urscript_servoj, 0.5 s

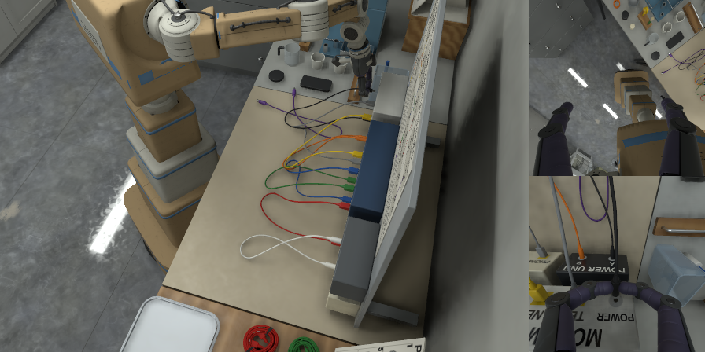R joints 94 31 -118 58 -67 -2 83, 528 -433 160, 18 -25 -95, 80 60 0, 5, tips 0 -13 129, 0 10 130. L joints 161 -3 -146 74 -82 82 -139, 358 197 557, 0 0 -100, 0 -100 0, 126, tips 0 75 146, 0 -74 147. Torso joints 579. Base. Camera -298 -1099 1177, 31 48 -82, 82 -57 -3
servoj([1.6370, 0.5361, -2.0585, 1.0115, -1.1629, -0.0323, 1.4499]) # right
rq_move(244) # right
set_thumb([0.000, -0.013, 0.129]) # right
set_index([0.000, 0.010, 0.130]) # right
servoj([2.8183, -0.0487, -2.5568, 1.2868, -1.4269, 1.4271, -2.4246]) # left
rq_move(0) # left
set_thumb([0.000, 0.075, 0.146]) # left
set_index([0.000, -0.074, 0.147]) # left
set_torso([0.579])
set_base([0.000, 0.000, 0.0000])

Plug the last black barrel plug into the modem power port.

servoj([1.6196, 0.4932, -2.0800, 0.8548, -1.1503, 0.0662, 1.3543]) # right
rq_move(254) # right
set_thumb([0.000, -0.005, 0.125]) # right
set_index([0.000, -0.002, 0.122]) # right
servoj([2.8181, -0.0492, -2.5576, 1.2865, -1.4265, 1.4278, -2.4248]) # left
set_base([0.000, 0.000, -0.0002])
